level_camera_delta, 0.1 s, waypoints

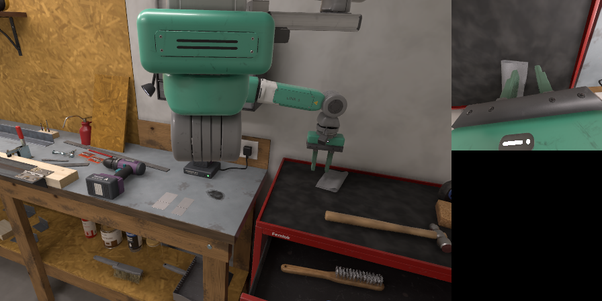R 333 441 848, 0 100 1, -98 0 22, 34. Base. Camera 585, 1 41 91, 100 -2 0

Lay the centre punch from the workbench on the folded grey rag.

R448483431499463500494 B500500500
